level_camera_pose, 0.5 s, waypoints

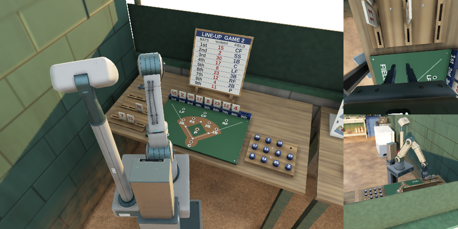R -159 1071 1104, 0 100 0, 41 0 91, 26. Base. Camera 1990, -4 71 70, 100 5 0
R460768526500600500541500591026 B500500500

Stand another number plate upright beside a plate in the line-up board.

R419771524500600500541500591026
